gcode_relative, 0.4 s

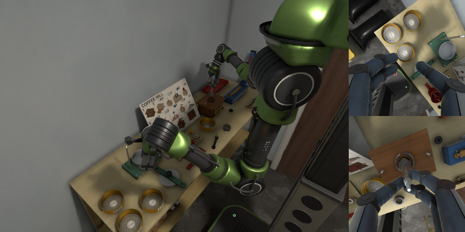R 614 -434 1023, 2 -9 -100, -26 -96 8, 0, tips 0 -10 145, 12 11 147, -12 1 143. L 401 396 1157, 26 15 -95, 75 -65 10, 30, tips 0 24 146, 12 -23 147, -12 -23 147. Base. Camera -13 707 1765, 51 -59 -62, -76 -65 -1

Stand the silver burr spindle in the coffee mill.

T1 G91 G1 X-2.0 Y-1.5 Z-28.4 A0.4 B0.4 C0.0 S0.0
T2 G91 G1 X0.0 Y0.0 Z0.0 A0.0 B0.0 C0.0 S30.2
